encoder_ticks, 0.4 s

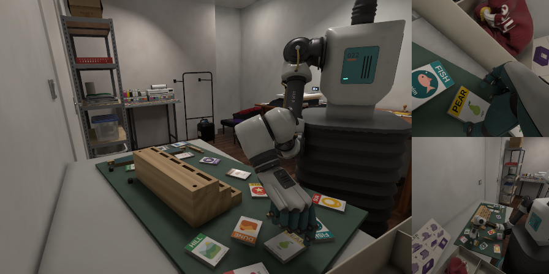R joints 21 -1 102 31 -99 -47, 491 -133 55, 1 1 -100, 52 85 1, 43, tips 15 7 124, 15 86 125, 6 44 75, -10 40 66, -21 39 60. Torso joints 395. Base. Camera 914 -110 387, -85 -44 -29, -45 89 -4
2292,2040,3209,2402,920,1518,43,15,7,124,15,86,125,6,44,75,-10,40,66,-21,39,60,395,0,0,2048

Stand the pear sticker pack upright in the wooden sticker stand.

2276,2039,3180,2398,959,1494,43,15,7,124,15,87,125,6,44,75,-10,40,66,-21,39,60,395,0,0,2048
